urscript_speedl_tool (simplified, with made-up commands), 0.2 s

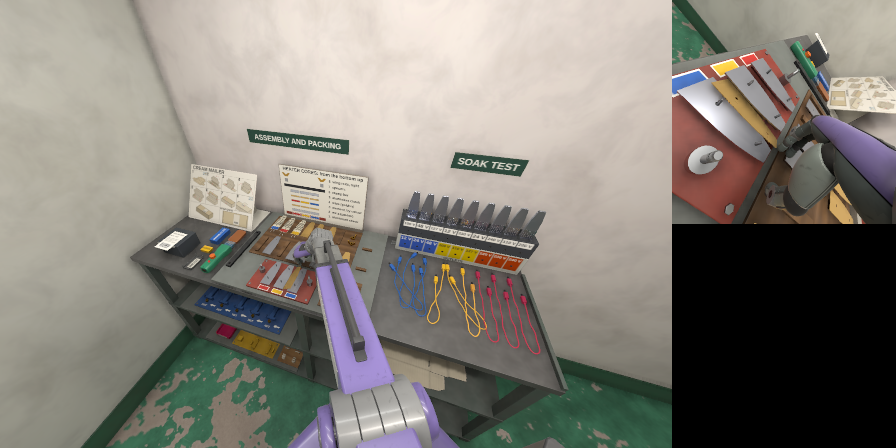R -128 771 692, 16 96 21, -94 9 32, 45, tips 15 18 122, 24 77 123, 6 78 122, -8 32 78, -18 33 70. Base. Camera 1616, 0 62 78, 100 0 0

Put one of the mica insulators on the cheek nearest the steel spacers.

speedl(in_tool([0.024, -0.003, 0.005, -0.01, 0.10, -0.01]), a=5)
rq_move(131)
set_thumb([0.000, 0.000, 0.000])
set_index([0.000, 0.000, 0.000])
set_middle([0.000, 0.000, 0.000])
set_ring([0.000, 0.000, 0.000])
set_little([0.000, 0.000, 0.000])
set_base([0.000, 0.000, 0.00])
